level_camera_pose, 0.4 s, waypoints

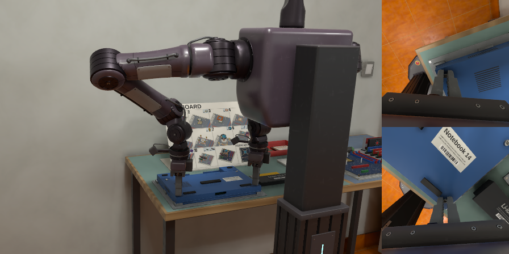R 251 525 1324, 0 100 0, 34 0 94, 7. L -29 525 1216, 0 100 0, 5 0 100, 7. Base. Camera 570, 1 24 97, 100 -2 0
R563631581500600500534500594007 L493631554500600500505500600007 B500500500

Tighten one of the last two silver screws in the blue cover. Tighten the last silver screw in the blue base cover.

R563631581500600500526500597017 L493631554500600501497499600023
